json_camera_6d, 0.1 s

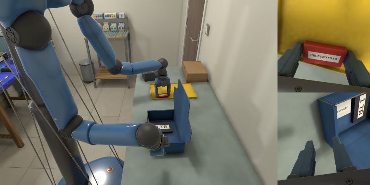R 93 228 756, 29 43 86, -7 -88 46, 34. L 170 14 1284, 7 91 40, 98 -14 15, 78. Base. Camera 745, -3 -83 -55
{"right": {"position": [0.093, 0.228, 0.756], "rotation": [-0.955, 0.193, 0.225, -0.070, -0.884, 0.463], "gripper": 0.034}, "left": {"position": [0.170, 0.014, 1.284], "rotation": [-0.193, -0.384, 0.903, 0.979, -0.138, 0.150], "gripper": 0.078}, "base": [0.000, 0.000, 0.000]}

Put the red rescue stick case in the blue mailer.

{"right": {"position": [0.093, 0.228, 0.756], "rotation": [-0.955, 0.194, 0.226, -0.070, -0.884, 0.463], "gripper": 0.034}, "left": {"position": [0.170, 0.014, 1.284], "rotation": [-0.192, -0.384, 0.903, 0.979, -0.138, 0.149], "gripper": 0.074}, "base": [0.000, 0.000, 0.000]}
